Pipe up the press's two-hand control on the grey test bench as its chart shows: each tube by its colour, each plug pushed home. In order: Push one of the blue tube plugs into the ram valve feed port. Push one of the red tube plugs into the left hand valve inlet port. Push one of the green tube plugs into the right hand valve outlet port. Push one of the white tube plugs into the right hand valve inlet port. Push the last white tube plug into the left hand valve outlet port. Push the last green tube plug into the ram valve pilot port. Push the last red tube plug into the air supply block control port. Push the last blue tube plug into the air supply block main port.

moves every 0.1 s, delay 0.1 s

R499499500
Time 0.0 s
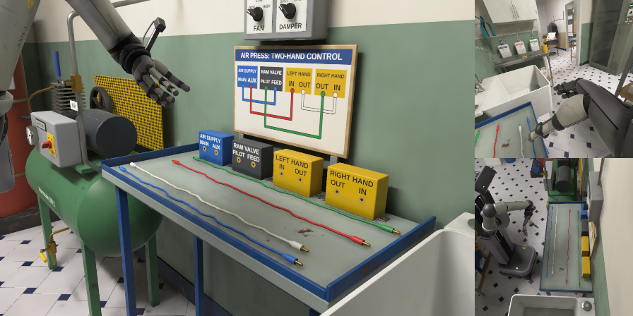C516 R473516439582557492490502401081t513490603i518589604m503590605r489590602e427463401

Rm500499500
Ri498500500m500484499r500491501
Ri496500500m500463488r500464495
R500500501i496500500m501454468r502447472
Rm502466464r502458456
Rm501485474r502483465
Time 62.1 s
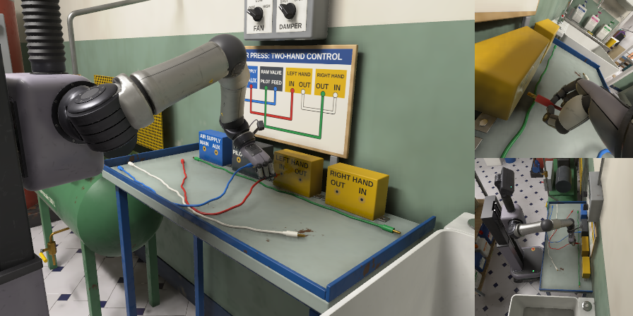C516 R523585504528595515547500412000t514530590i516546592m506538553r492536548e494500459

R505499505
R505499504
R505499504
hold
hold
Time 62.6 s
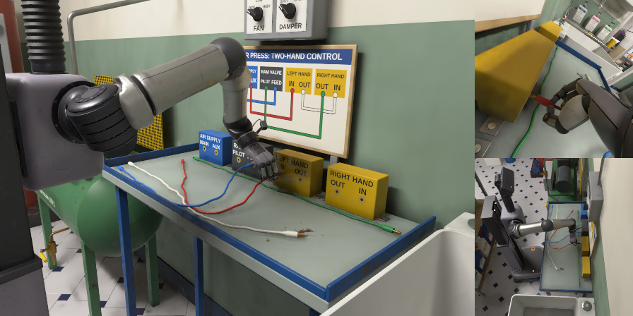C516 R526585506528595515547500412000t514530590i516546592m506538553r492536548e494501460

Ri501494497
Rt501506497i501493496
Rt502507497r500501499
Rt502508496i502492495
Rt502511495i502489494
R503499502t503513493i503487492
R506499504m500500499
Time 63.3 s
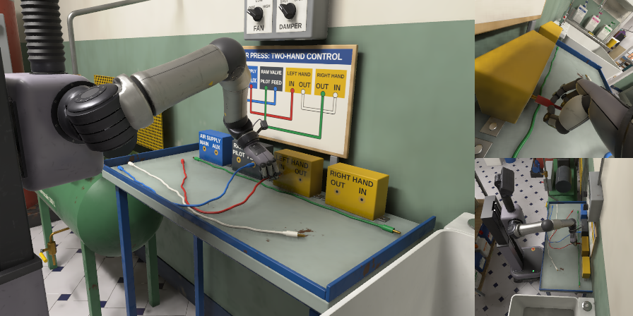C516 R526585506528595515547500412000t513530590i517545592m506538553r492537547e494501460

R509500506t503513493
R511500508
R511500509
R511499510
R509498510
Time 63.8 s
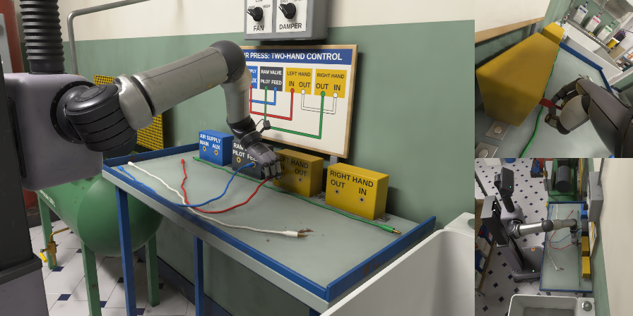C516 R528585507528595515547500411000t510531589i516546592m506538552r492537547e494503461

R507498509
hold
hold
hold
hold
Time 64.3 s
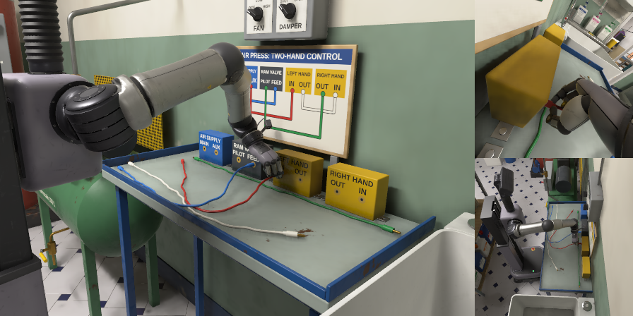C516 R529585508528595515546500411000t509532589i515546592m506538552r492537547e494504462

R500499501
R497500498
R495500496
R495500496
hold
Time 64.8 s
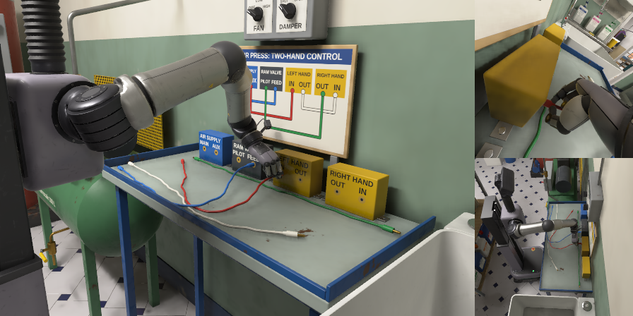C516 R528585508528595515547500412000t511531590i516545592m506538552r492537547e494503461

Rt504509496i502490494
Rt504510495
Rt504512494i502488492
Rt504513493i502487491
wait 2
Rt504511494i502489492m500500501r500499501
Rt503504497i500498496m500499504r500498504
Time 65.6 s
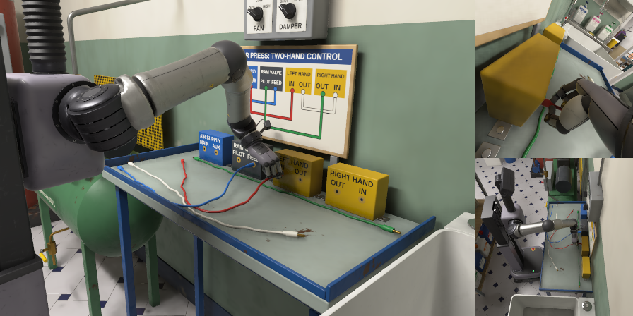C516 R528585508528595515547500412000t512531590i516545592m506538553r492536547e494502461

Rt502495501i499507499m500500505r500500505
Rt502493502i499510500m500499505r500499507
Rt501493502i499510501m500499506r500499505
Rt500496500i499505501m500500505
Rt500499499
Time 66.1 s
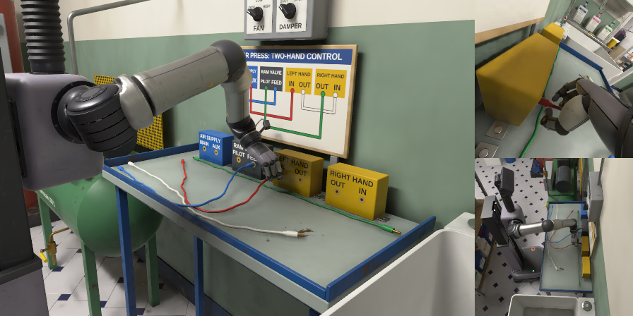C516 R528585507528595515547500412010t515523591i515556592m506536561r492534555e494502460

hold
R497494498
R494485496500499499500
R489477491502497496500
R483472486504494493500
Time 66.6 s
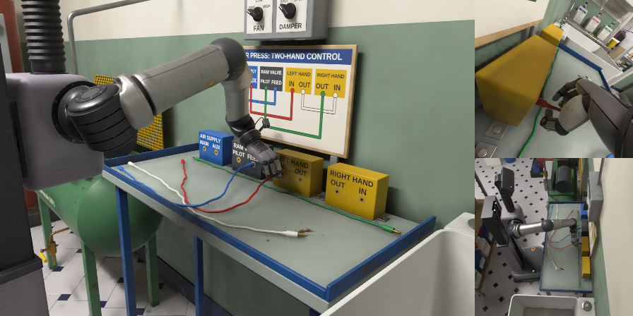C516 R527582506529594516548500412010t514523591i514556592m506537562r492534555e494499459

R479472482506492490500
R479476482506491489500
R484483486505493491500
R490490492
hold
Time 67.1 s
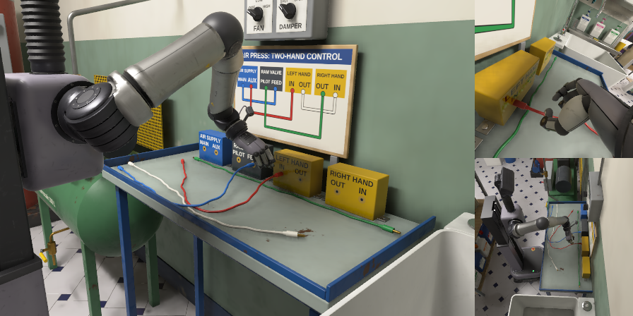C516 R520573501538589526556500417010t514523591i514556592m506537562r492534555e492488452

hold
hold
hold
R505500492500502499500t500496500i500504500
R513501483499504499500t499489501i499512500
R524502472498507498500t498483506i498519507
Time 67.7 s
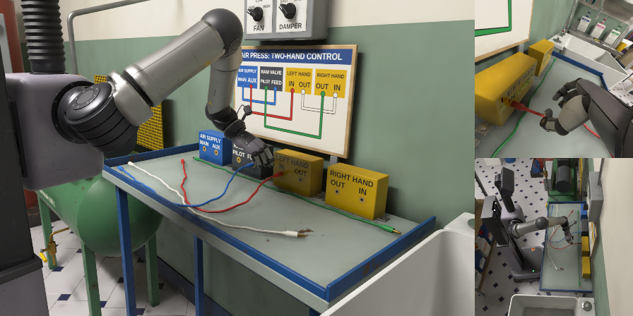C516 R523573498540588525554499416022t514516592i514564593m506537562r492534555e493488450

R532502463497510498500t499483511i499521513
R538501456497512498500t501483512i500513511
R542501452496514498500t500489507
R544500449496514498500i500501501
R545500448496514498500
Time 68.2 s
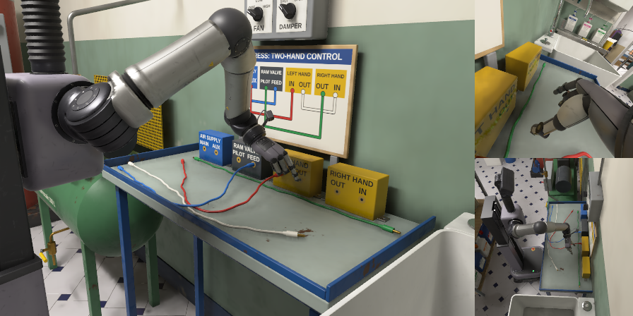C516 R537574482545588515541494409050t513497604i513582605m506537562r492534555e497489442

R546499447496514498500t499499500
R546499447496515498500
R546499447495515498500
R545500447495515498500
R545503447495514499500
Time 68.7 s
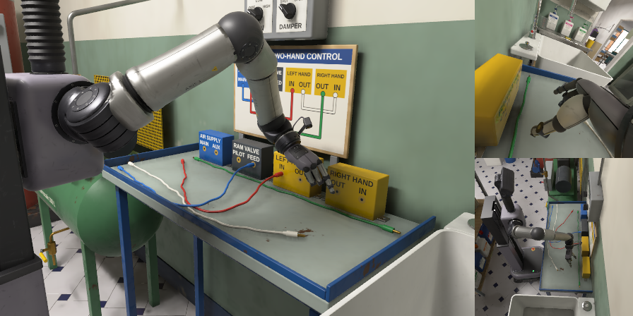C516 R556574461548588501522488403051t512496604i513582605m506537562r492534555e502492432

R545506448495514499500
R542511451496514499500
R537515457496513499500
R530518465496511499500
R522517473497508499500
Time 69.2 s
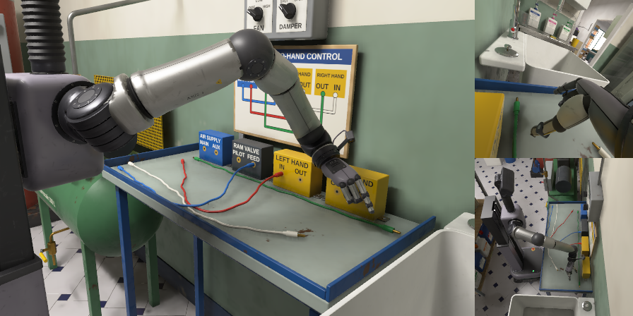C516 R572579442547587487504483402051t512496604i513582605m506537562r492534555e507501430

R513512483498505499500
hold
hold
hold
hold
R505500503
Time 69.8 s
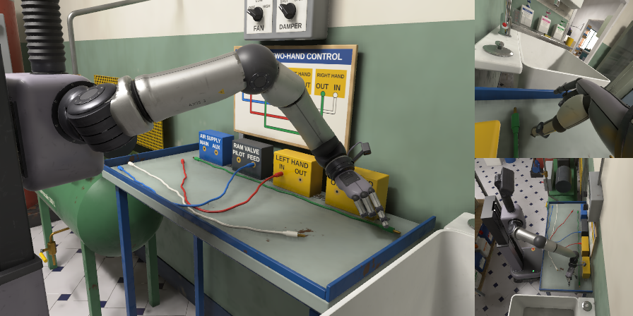C516 R576582437547587483500481402051t512496604i513582605m506537562r492534555e508505430

R510501506
R515503510
R517506511
R515510509
R511513507
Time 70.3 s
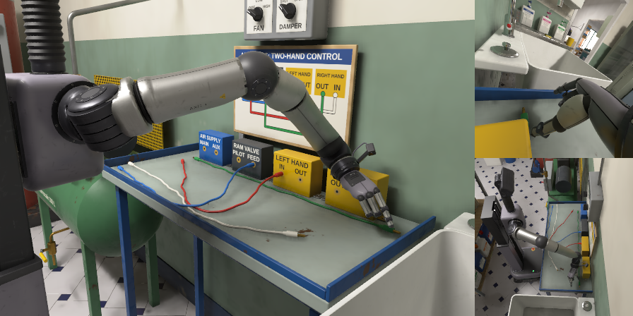C516 R581583440547587483500481402051t512496604i513582605m506537562r492534555e509511435

R506514504
R501512501
R495508496
R489504491
R485501487
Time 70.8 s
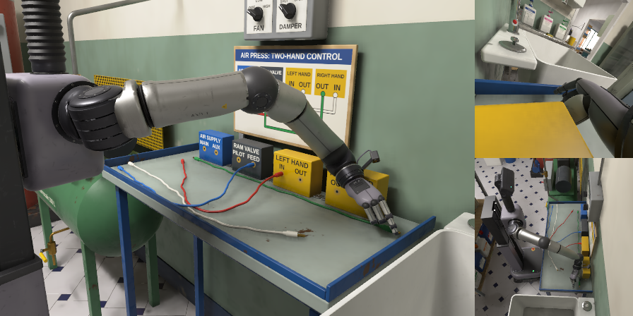C516 R582588441547587483500481402052t512496604i513582605m506537562r492534555e509514436

R482500485
R481499485
R481499484t500501500
R482499484
R483498485t500503499i500498498
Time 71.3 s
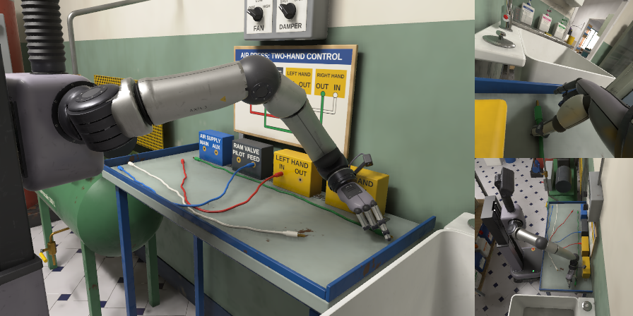C516 R576589435547586483500481402051t513496604i513582605m506537562r492534555e509508430

R487492490501501500500t500507496i500490490
R492485496501503500500t500512489i500488486
R496484502503507499500t500511488i501490489
R497488506504511499500t500509490i501491495
R498494510506516498500t500509495i501490499
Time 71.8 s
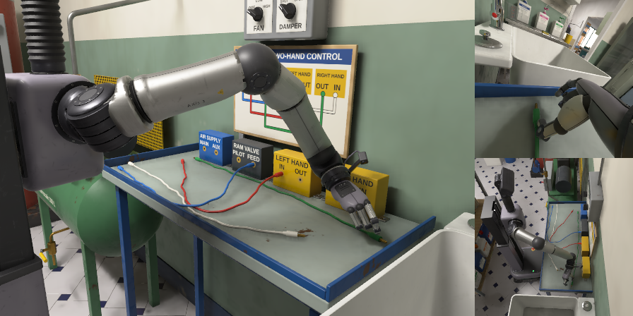C516 R572585433547587483494484402028t513511592i513566592m506537562r492534555e508504426

R497500512507519497500t501509499i501488500
R497504513507520496500t501511500i500495500
R497505513507520496500t501507500i500497500
R497505512507519496500t500497499i501498499
R497505511506518496500t500495500
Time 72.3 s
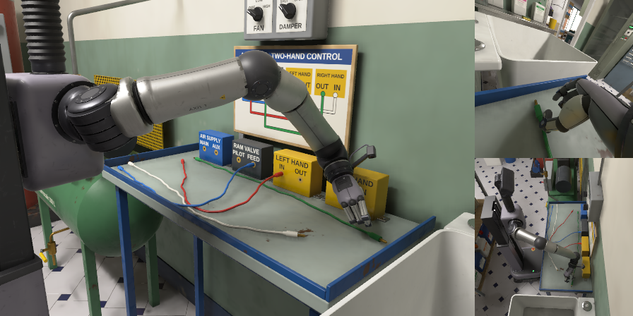C516 R572586437546586479471493405012t514523591i514557592m506537562r492534555e509509432

R497504509505515496500t500501500i500498500
R497503507504512496500t500503500
R498502505t501505500
R498500502501504499500t500501499i500498499
Rt500503499i501496499m500499499r500500499
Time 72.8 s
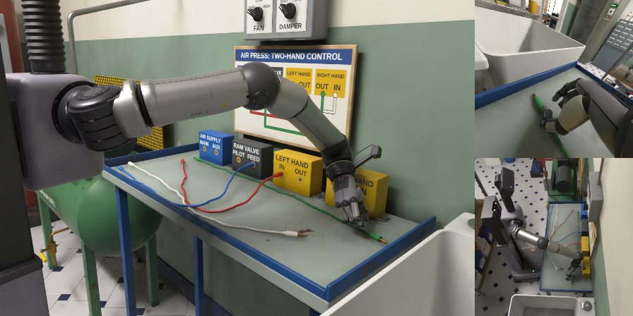C516 R571587440546585476454500411010t514523591i515554592m506537562r492534555e509513435

R499499500t500500499i500499500m500499500r500500501
Rt500502499i500498499m500500499r500500499
Rt500501501i499502501m500500501r500500501
R500500500t500500501i499503501
R503502498
R507506496
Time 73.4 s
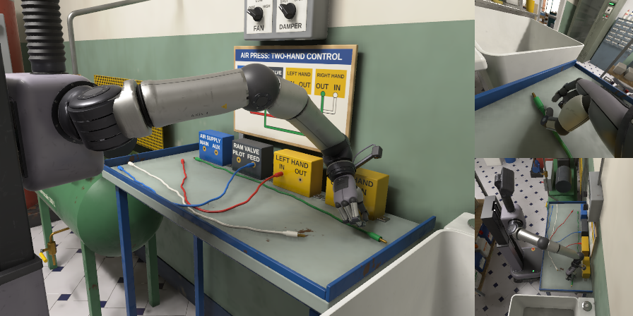C516 R571588440546586476453500412008t514525590i515554592m506536562r492534556e509514435

R508511496
R506516497
R503516498
R501514499
R500509499
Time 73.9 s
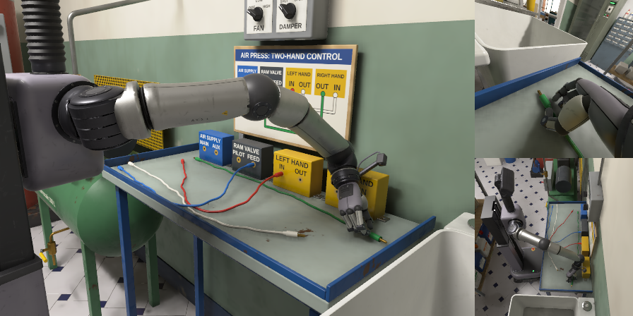C516 R574593439546586476453500412009t514524591i514555592m506536563r492534556e510520437

hold
R499501500
Rt500504500i500496500
Rt500505500i501495500
Ri501495500
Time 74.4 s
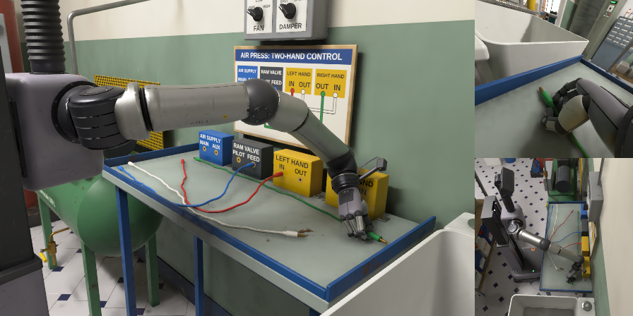C516 R574594438546586476453500412006t515526590i515553592m506536563r492534556e510521437

Ri501495500
Rt500497500i500499500
Rt500502498i500496498m500500499r500500499
Rt500507497i501492496m500500497r500500497
Rt501509496i502491495
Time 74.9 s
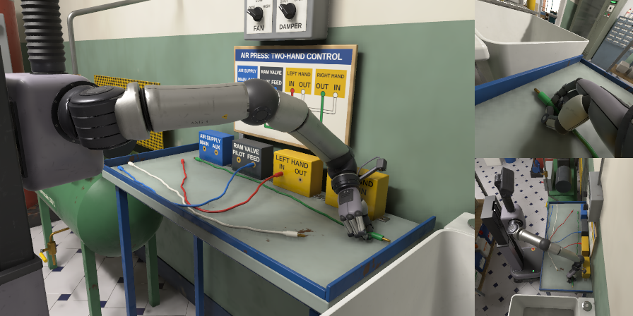C516 R574595438546586476453500412002t515528590i515548591m506536562r492534555e510521437

Ri501493497m500500497r500500498
Rt500503499i501496499m500500497r500500498
Ri500497499r500500498
Rm500500497r500500498
Rt500504499r500500498
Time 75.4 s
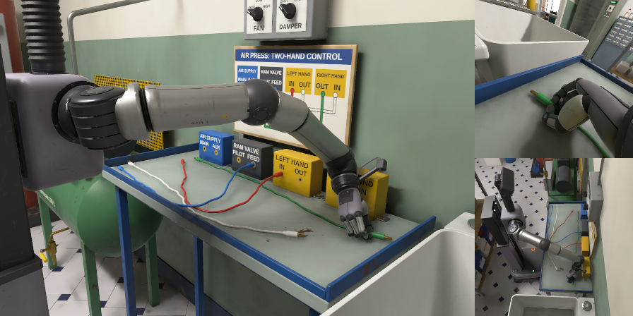C516 R574595438546586476453500412000t515529590i516546591m506536557r492534551e510521437

Ri501496499m500500497r500500498
hold
R499498500
R499492500m500501499r500501499
R497484501501498500500
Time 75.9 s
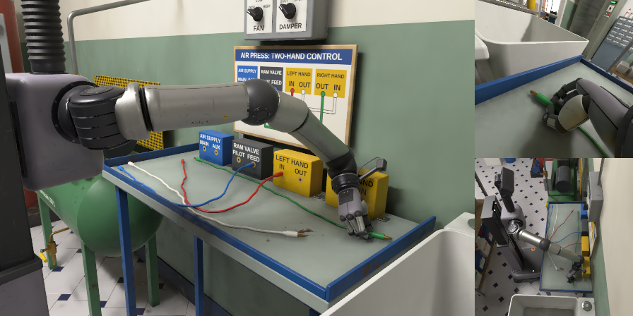C516 R574594439546586476453500412000t515529590i516546592m506537554r492534549e510520437

R493477504500494500500
R487474507500489500500
R482475511500484500500
R479478513500480500500t500506498i500494497r500501499
R478483515501478500500t500507497i501493496
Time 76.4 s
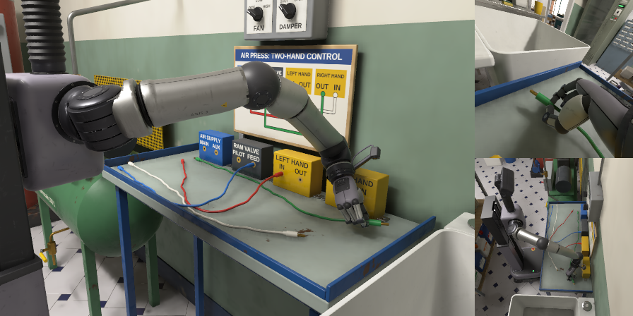C516 R570585442549586483468500405000t515529590i516546592m506537553r492535548e509508431

R478487515501477501500t501508496
R480491515501477502500t501509496i502492495
R481493515500477503500t501510495i502491494
R483496516500477504500
R483497516500477504500e494485493
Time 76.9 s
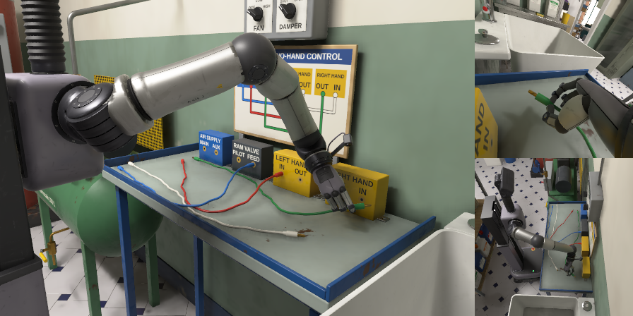C516 R563582447550587498495501400000t515530590i516545591m506537553r492536547e506498425

R484498516500477504500t501507497i502493497m500501499r500500499
R485499516500477504500t500506497i501494497
R485499516499477504500t500504499i500495498
R486500516499477504500t500504498
R487501517498477505500m500499501r500500501
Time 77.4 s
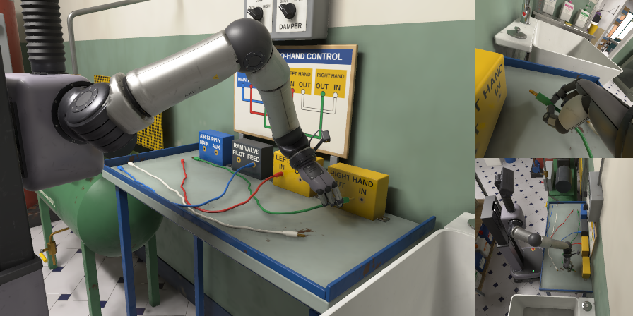C516 R557582454543589512527501404000t514530591i515546592m506538552r492536547e504494423

R489502518498477505500t501505498i501495497
R490503518497478505500
R492503518497478505500
R494503517497480505500
R497503516497483505500
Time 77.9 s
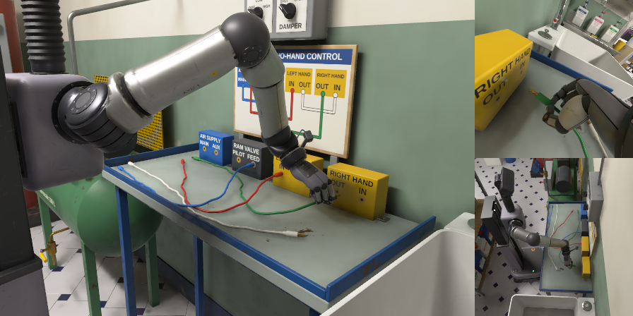C516 R553583462530593521557500418000t515530591i516546592m506537553r492536547e503492422

R501503515498487503500
R504503514499491502500
R504502510
R502501506
hold
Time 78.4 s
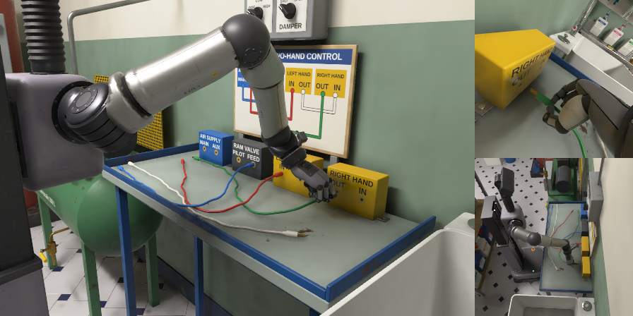C516 R553585467525594523566501425000t515530591i516546592m506537553r492536547e504493424

hold
hold
hold
hold
R501498503
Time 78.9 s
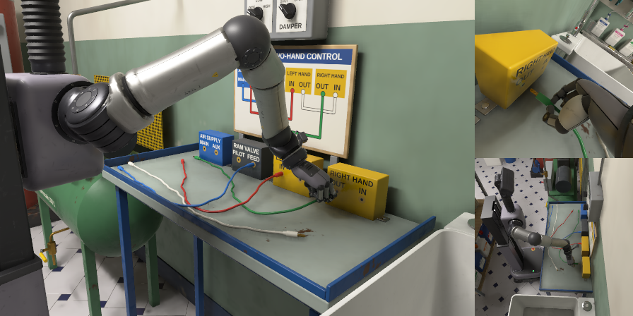C516 R553585467524594523567501425000t515530591i516546592m506537553r492536547e504493424

R503497505
R505498506
R505498506
R505499505
R504499505
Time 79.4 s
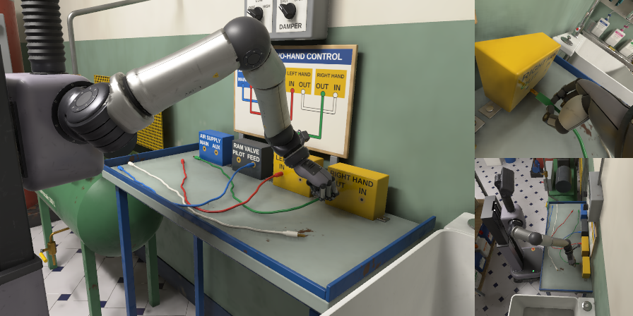C516 R555585469524594523566501425000t515530591i516546592m506537553r492536547e504494426

R504499505
R505498505
hold
hold
hold
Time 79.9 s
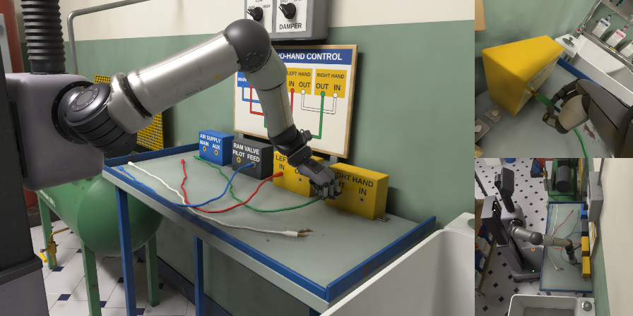C516 R557584470524594523567501425000t514530591i516546592m506537553r492536547e504495427

Rt501506497i501494497
Rt501507497i502493496
Rt501508496i502492495
Rt501509496i501491495r500500499
R500499502t501512494i500489493
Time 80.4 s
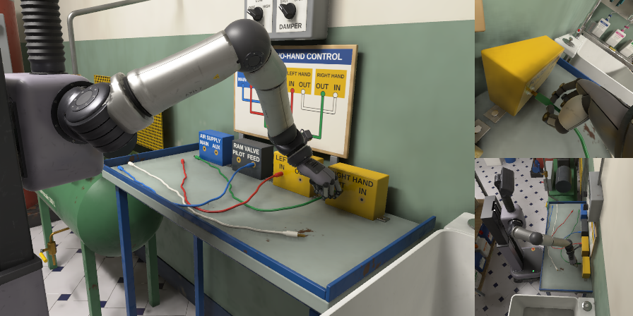C516 R557584470524594523566501425000t515530590i519546592m506537553r492536547e504495427

R503499505t501513493i500488492
R506499507t501513493i500488492m500500499
R508499508
R510499510i503487492
R510499510
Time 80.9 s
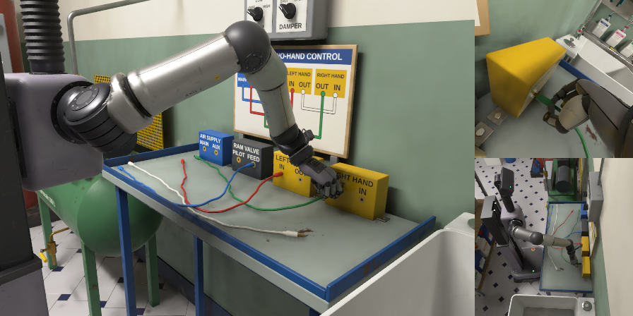C516 R559585471524594523566501425000t514531590i516546592m506537552r492536547e505496428

R510498512
R509497513
R507497512
hold
hold
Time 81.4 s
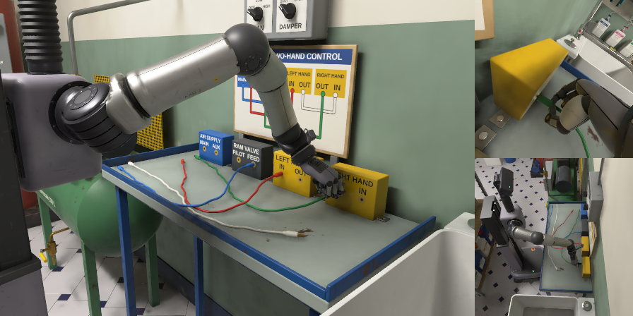C516 R560584473524594523566501425000t511531590i515546593m506537552r492536547e505497430

hold
hold
R500498503
R497499498
R496499497
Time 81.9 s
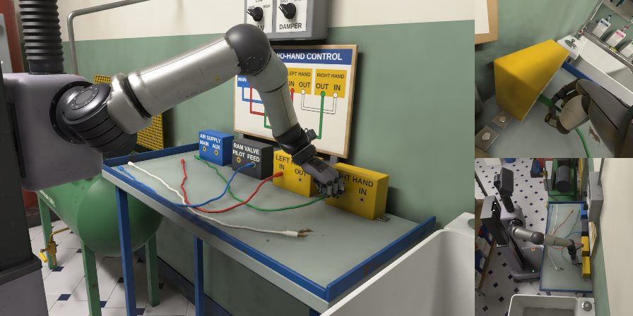C516 R560584473525594523566501425000t512531590i515546593m506537552r492536547e505496430

R495499496
hold
hold
R497499498499500500500
hold
hold
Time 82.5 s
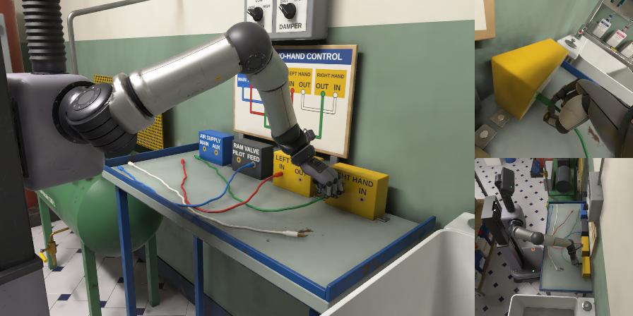C516 R559585472525594523567501425000t514531590i516545593m506537552r492536547e505496429

hold
Rt502508496i502492494m500500502r500499502
Rt501500499i500502497m500499506r500499504
Rt501493501i499509499m500498507r500497506
Rt500492501i498510500m499499507r500498506
Ri499508501m499501505r500500505
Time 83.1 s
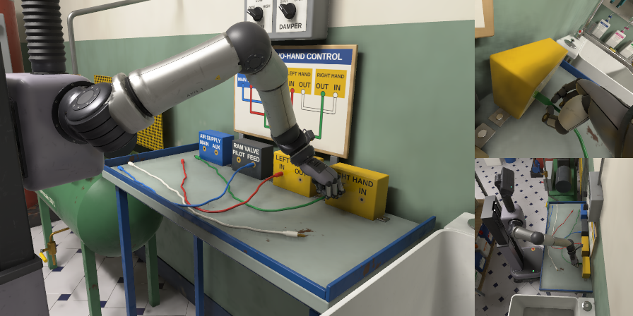C516 R559584471525594522566500425006t515525591i515553591m506535560r492533553e504495428

Rt500497500i500503500
R499499501t500500499r500500501
R498498500
R496491498
R493483495501500499500
R487475490503500496500
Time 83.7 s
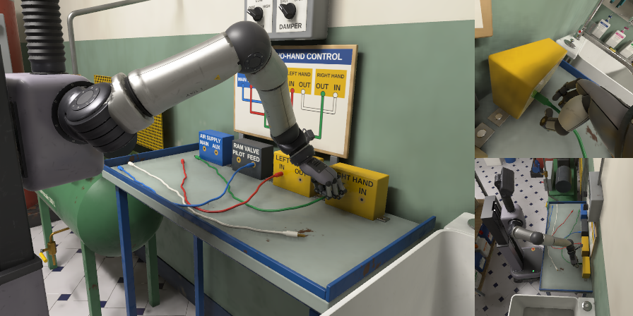C516 R558583471524594522567500425010t515523590i515556592m505537563r492533555e504494427

R482471485506500493500
R479473483507500491500
R480477483507501491500
R485485489505501494500
hold
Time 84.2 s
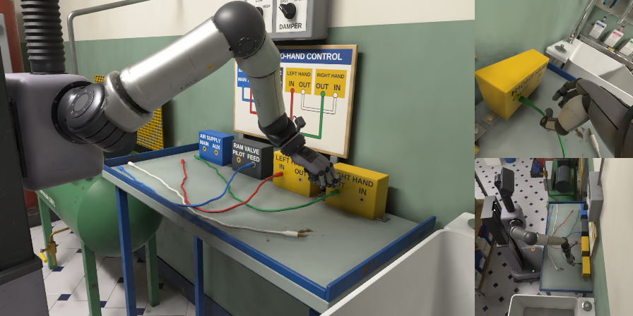C516 R552573465534589530566500425010t515523590i515556592m505537563r492533555e500487416

R496497498501500499500
hold
R499499500
hold
R498499499
R494500495500504500500t500504499i500496499m500500499
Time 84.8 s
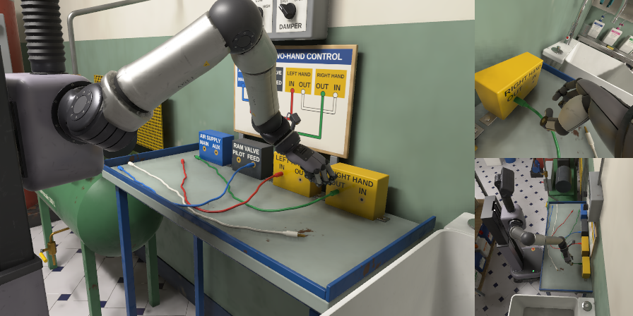C516 R551572465535589531566500425010t515523590i515556592m505537563r492533555e500486415

R488501489500508500500t500501500i499500500m501500500
R481502482500514500500t500505499i500495498m500500499r500500499
R475502476500518499500t500499501i500500501m500500501r500500501
R471502471500521499500i500500501r500500501
R467502468500523500500
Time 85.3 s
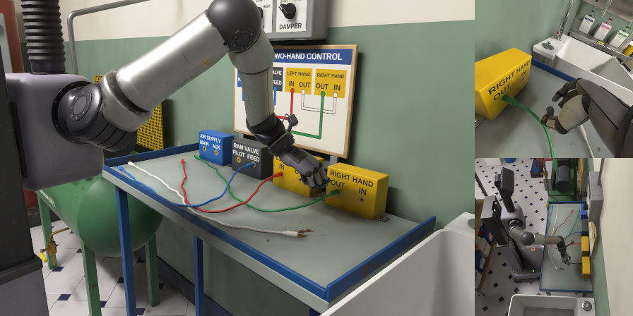C516 R546573459539588526554500416006t515526590i515553591m505537562r492533555e499485414

R466503467500525500500
R467507467499526500500e501502495
R469513469499526500500
R472519472499526500500
R476524476500524500500
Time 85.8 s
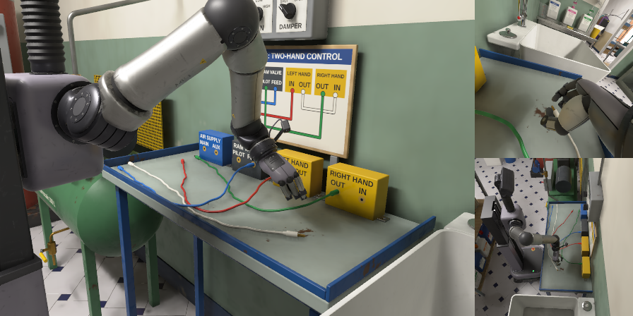C516 R533576445546588511523500403008t515524591i515554592m505537563r492533556e499486413

R479527480500522500500
R483526485500519500500
R487522489499515500500
R492514493499510500500
hold
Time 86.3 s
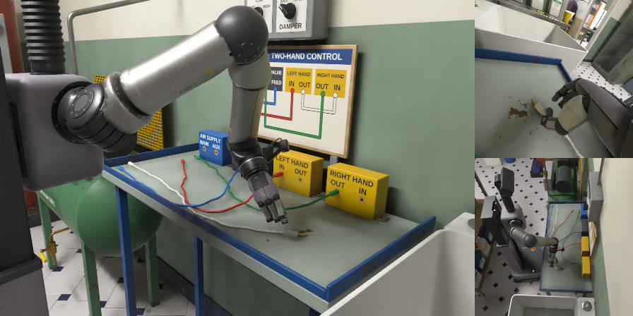C516 R527586438547588498496500400008t515524591i515554592m505537563r492533556e503492417

R498502499500502500500
hold
hold
R501504503500501500500
R503509505501502500500
R504514506
